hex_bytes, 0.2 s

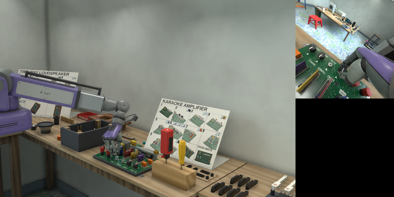R -140 587 1507, 15 98 -9, -56 1 -83, 14, tips 15 31 121, 23 61 123, 7 59 122, -8 29 64, -17 31 56. Base. Camera 646, 1 21 98, 100 -3 0

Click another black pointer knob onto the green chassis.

800800800800800800FF380E7DF81D80882080D800800800800800800800800800800800800
